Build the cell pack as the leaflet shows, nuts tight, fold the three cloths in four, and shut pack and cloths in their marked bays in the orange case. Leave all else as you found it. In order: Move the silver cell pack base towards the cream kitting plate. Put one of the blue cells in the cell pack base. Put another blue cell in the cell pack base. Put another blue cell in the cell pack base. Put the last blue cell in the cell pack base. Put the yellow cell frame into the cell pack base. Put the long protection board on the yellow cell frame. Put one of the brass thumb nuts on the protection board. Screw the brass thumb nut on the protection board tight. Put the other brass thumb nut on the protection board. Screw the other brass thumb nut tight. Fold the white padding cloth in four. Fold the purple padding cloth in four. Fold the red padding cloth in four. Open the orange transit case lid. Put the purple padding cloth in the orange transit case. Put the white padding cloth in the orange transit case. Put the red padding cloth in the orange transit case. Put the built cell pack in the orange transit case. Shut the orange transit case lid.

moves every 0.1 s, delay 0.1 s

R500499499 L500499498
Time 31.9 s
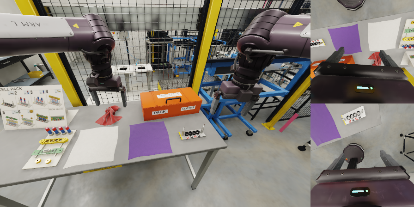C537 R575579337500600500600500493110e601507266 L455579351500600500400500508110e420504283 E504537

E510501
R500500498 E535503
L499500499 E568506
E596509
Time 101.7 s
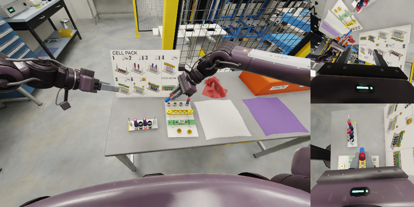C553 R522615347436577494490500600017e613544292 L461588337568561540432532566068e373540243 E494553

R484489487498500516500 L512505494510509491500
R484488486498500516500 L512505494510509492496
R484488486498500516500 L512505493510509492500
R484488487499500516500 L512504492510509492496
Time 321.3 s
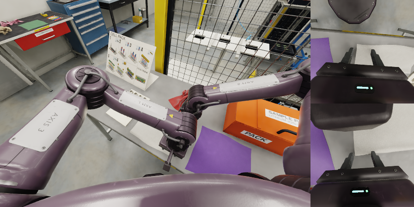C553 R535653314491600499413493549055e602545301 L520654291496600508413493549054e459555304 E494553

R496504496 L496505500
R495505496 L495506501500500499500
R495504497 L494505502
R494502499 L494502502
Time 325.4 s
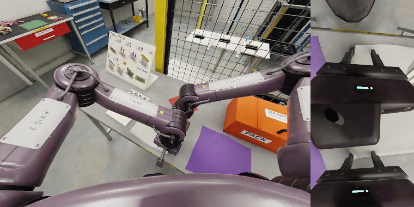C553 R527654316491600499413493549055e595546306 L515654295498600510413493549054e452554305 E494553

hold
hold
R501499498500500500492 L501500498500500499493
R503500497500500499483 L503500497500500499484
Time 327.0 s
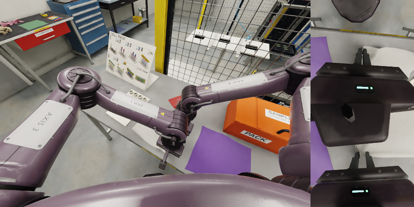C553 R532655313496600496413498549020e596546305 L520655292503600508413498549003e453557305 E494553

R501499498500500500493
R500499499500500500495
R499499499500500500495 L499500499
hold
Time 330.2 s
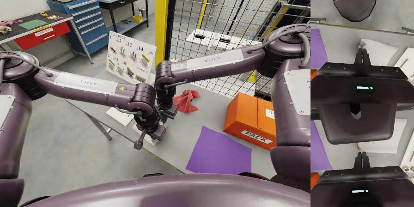C553 R515636323503600492413507549003e577536312 L501637302510599503413507549002e425544302 E494553

hold
R498499501500500499500 L497499500500500499500
R495499502 L494498502
R490498504499500499500 L490498505499500499500
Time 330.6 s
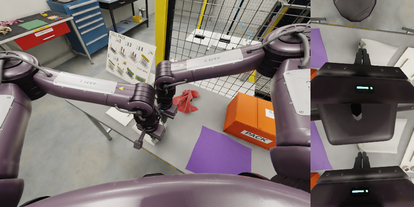C553 R514636324504600492413507549003e576536312 L501637303511599503413508549002e424545302 E494553

R486498507499500498500 L486498507499500498500
R482499509499500498500 L482500509499500497500
R479501510499500498500 L479502510499500497500
R479504511499500497500 L479505510498500498500
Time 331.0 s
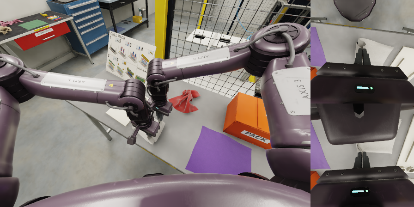C553 R509635327506599490414510549003e569536314 L495636306513599502414511549002e416545299 E494553

R481507510499500497500 L480507510498500498500
R482510509499500498500 L481510509499500498500e484502491
R484512509499500498500 L483512509499500498500
R484514509499500498500 L484513509499500498500
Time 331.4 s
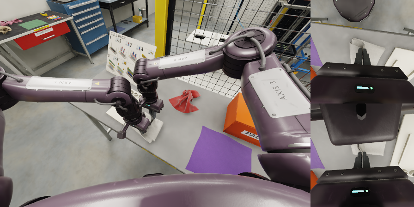C553 R500639332510599488414515549003e556539315 L486640311517599499414515549002e408546294 E494553

R484515509499500498500 L484515508499500498500
R485515508 L484515508499500498500
R486515507500500499500 L485515508499500498500
R489514507499500498500 L487514507500500498500
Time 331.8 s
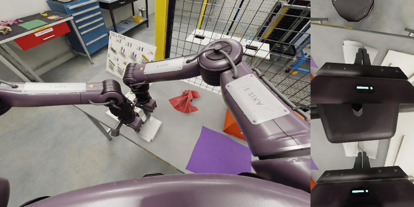C553 R493646336513598486414518549003e543545314 L479647315520598497415519549002e403550291 E494553

R490511506 L490511505
R493507503 L493508503500500499500
R497504501 L497505502
R500502500
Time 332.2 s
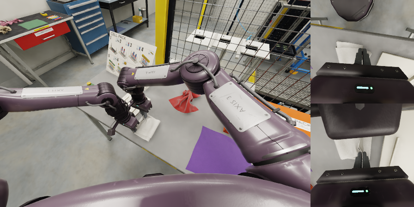C553 R488651339515598485415520548003e533550311 L474652318523597497415521549002e400553288 E494553

hold
L500499499
hold
hold
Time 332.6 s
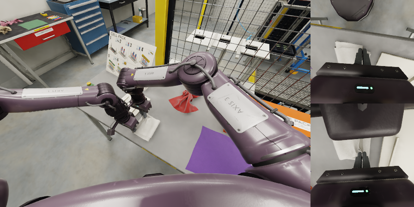C553 R487652340515598485415520548003e532551311 L474653319522597497415521549002e399553288 E494553

hold
R502499498 L502499499
R503499498 L503499499
L503499499
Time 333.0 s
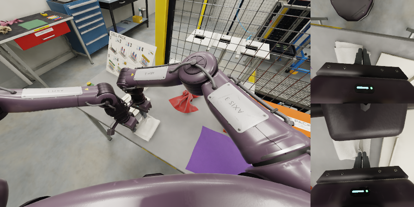C553 R488652339515598485415520548003e533551311 L474652319523597497415521549002e399553288 E494553

R502499499500500499500
hold
hold
hold
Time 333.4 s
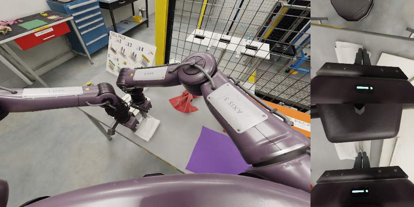C553 R488652340516598485415521548003e532551311 L474652319522597497415521549002e400553289 E494553

R503498499 L502498500
R504497500 L502497501
R505495501 L503495503
R506494502 L503494505
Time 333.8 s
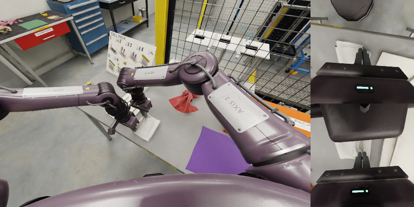C553 R488651340516598485415521548003e533550311 L474652319522597497415521549002e400553289 E494553

R506495504 L503495507
R505497505 L503498508
R504501505 L502501508
R503503504 L500504506
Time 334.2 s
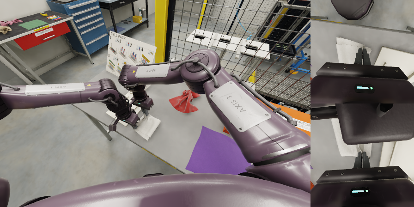C553 R490650343516598485415521548003e533550311 L475651323522597497415521549002e402552290 E494553

R502503503 L500504504
R502502501 L501502502
L501501500
L501500499
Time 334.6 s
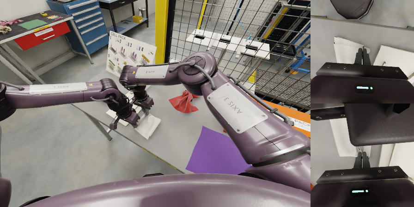C553 R491651344516598485415521548003e533551311 L475652325522597497415521549002e403553291 E494553

hold
R501499499
hold
hold
hold
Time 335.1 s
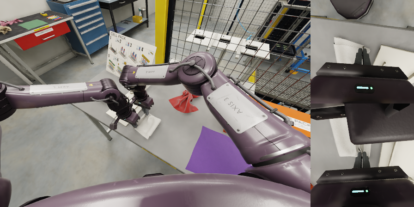C553 R491651344516598485415521548003e532551311 L475652325522597497415521549002e403553291 E494553

hold
R501499499500500501506 L500499500500500500510
R500499499 L499498500500500500507
R499498500500500500515 L498498500500500500515
R498498500 L498498500
R498499500500500500513 L498498501500500500517
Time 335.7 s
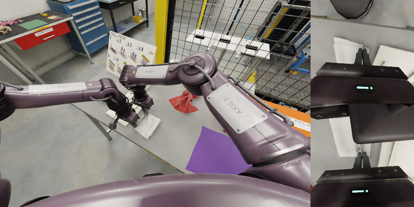C553 R490651344515598485415521548011e532551311 L474652325523597497415521549006e402553290 E494553

R498499500 L497498501
R498498501 L497497501500500500517
R497497501 L496497501e500495500
R496496501 L495496502
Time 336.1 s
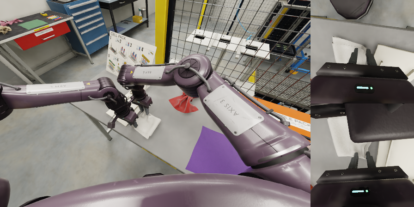C553 R488650345515598485415521548024e528552309 L473651326523597496415522549026e401551290 E494553

R497495501 L495495501500500501500
R498493501501500501503 L496493501
R500491499502500502500 L497490500501500502500
R502488499502500503500 L498488499502500503500
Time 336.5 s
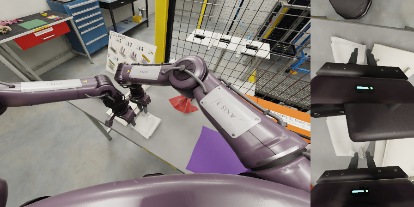C553 R486648347514598486415519548024e529550309 L470648327522598497415521549026e401549289 E494553

R503486498502500503500 L500486497502500504500
R504485497502500504503 L501485497502500504500
R503486497502500504500 L500485497502500504500
R502488498501500503500 L500487498502500503500
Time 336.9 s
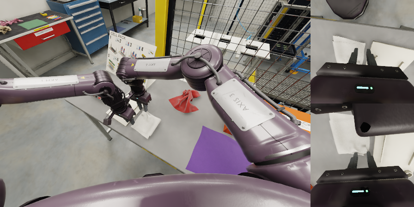C553 R487643346510599489414514549027e535546312 L469643326517599499414515549026e400546289 E494553

R502491498501500502500 L500491499501500502500
R502494498 L500495499
R502497499500500501500 L501497499500500501500
hold
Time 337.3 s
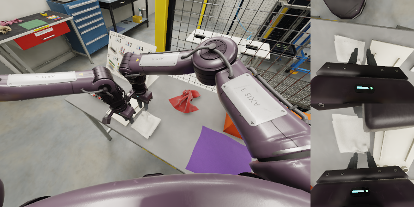C553 R487639346507599491414511549027e540543313 L469639326514599501414512549026e401544289 E494553

R501499498
hold
hold
hold
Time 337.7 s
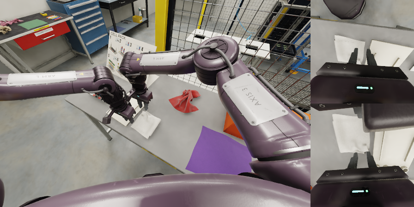C553 R487638346506599490413510549027e540542313 L469639326513599501414511549026e401544289 E494553

B500500498
L501499499 B500501493
B500501485
B500501476
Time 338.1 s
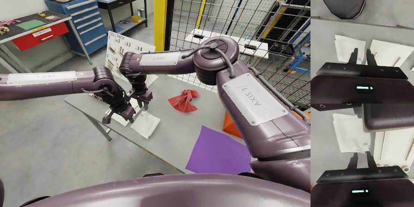C553 R487638346506599490413510549027e541542313 L469639326514599501414511549026e401544289 E494553

B499501468
B499502460
B499502454
B500503448
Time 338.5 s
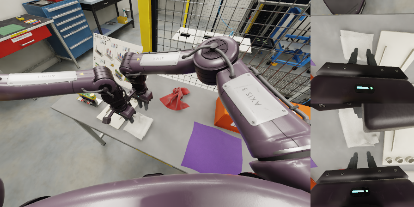C553 R487638346506599490413510549027e540542313 L469639326514599501414511549026e401544289 E494553

B499503442
B499503436
B499503431
B499504427
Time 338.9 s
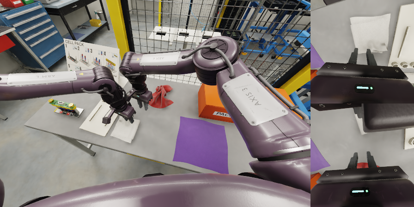C553 R487638346506599490413510549027e538542314 L469639326514599501414511549026e399544286 E494553

B499504424
B499504421
B499504420
B499504419
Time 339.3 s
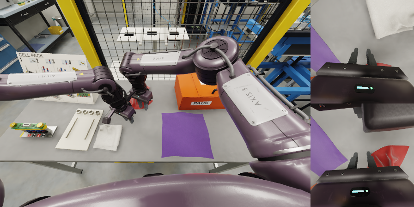C553 R487638346506599490413510549027e538542314 L469639326514599501414511549026e399544286 E494553

B499504419
B499504420
B499504422
B499503425
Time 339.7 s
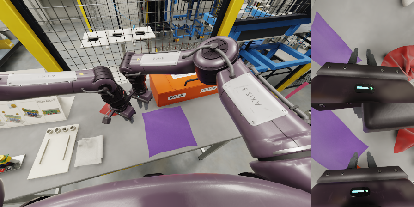C553 R487638346506599490413510549027e538542314 L469639326513599501414511549026e399544286 E494553

B499503429
B499503432
B500503437
B500503442
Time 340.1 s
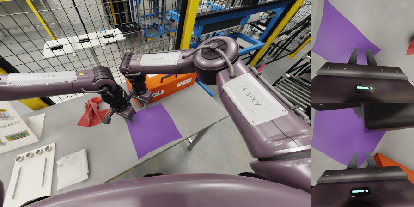C553 R487638346506599490413510549027e538542314 L469639326513599501414511549026e399544286 E494553

B499503449
B499502456
B499502463
B500502470
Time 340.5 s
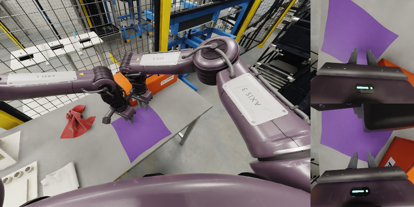C553 R487638346506599490413510549027e539542313 L469639326513599501414511549026e400544287 E494553

B500501478
B500500486
hold
hold
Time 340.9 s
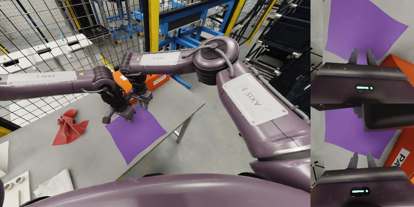C553 R487638346506599490413510549027e540542313 L469639326513599501414511549026e401544289 E494553

hold
hold
hold
hold
R501500500500501500503 L498500498500501501505
